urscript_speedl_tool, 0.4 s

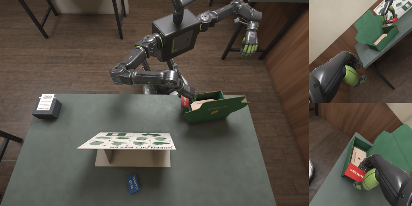R 192 859 487, 0 100 2, 99 0 -10, 41, tips 15 16 125, 21 71 125, 4 72 125, -13 72 122, -27 68 110. L 581 809 786, -6 94 -33, 16 34 93, 31, tips 15 -24 124, 21 -70 125, 4 -70 125, -13 -70 121, -27 -72 109. Base. Camera 1763, 1 89 46, 100 -1 0

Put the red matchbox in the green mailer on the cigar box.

speedl(in_tool([0.025, 0.269, -0.002, 0.00, 0.00, -0.48]), a=5) # right
rq_move(186) # right
set_thumb([-0.002, 0.000, -0.002]) # right
set_index([0.000, 0.000, 0.000]) # right
set_middle([0.000, -0.005, -0.003]) # right
set_ring([0.000, 0.000, 0.000]) # right
set_little([0.000, 0.000, 0.000]) # right
speedl(in_tool([-0.001, 0.000, 0.001, 0.00, 0.00, 0.00]), a=5) # left
rq_move(174) # left
set_thumb([0.000, 0.000, 0.000]) # left
set_index([0.000, 0.000, 0.000]) # left
set_middle([0.000, 0.000, 0.000]) # left
set_ring([0.000, 0.000, 0.000]) # left
set_little([0.000, 0.000, 0.000]) # left
set_base([0.000, 0.000, 0.000])
